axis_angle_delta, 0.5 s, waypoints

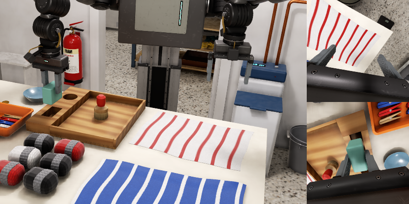R 533 -336 121, -1 0 -100, -26 -96 0, 36. L 520 244 204, 0 0 -100, 0 100 0, 110. Base. Camera 1704 60 658, -90 -4 -43, -7 100 6

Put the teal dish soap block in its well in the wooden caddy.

right position: 0.4 -0.4 -3.0; rotation: 0.06 -0.17 0.98 1.8; gripper: 2.6
left position: 0.1 -0.1 0.1
base: 0.0 0.0 0.0
